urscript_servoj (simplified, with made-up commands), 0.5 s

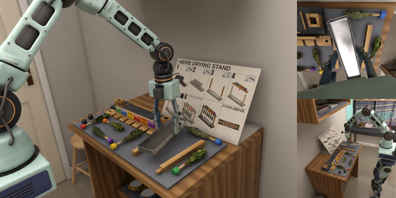R joints -9 40 -23 98 20 46 -36, 542 -66 96, 0 0 -100, 24 -97 0, 67. Torso joints 446. Base. Camera -26 -653 529, 60 72 -36, 74 -67 -10
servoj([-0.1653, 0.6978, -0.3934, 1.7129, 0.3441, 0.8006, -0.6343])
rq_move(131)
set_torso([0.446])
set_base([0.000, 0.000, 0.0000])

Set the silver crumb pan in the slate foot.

servoj([-0.3105, 0.6992, -0.3141, 1.5351, 0.2407, 0.9445, -0.7901])
rq_move(140)
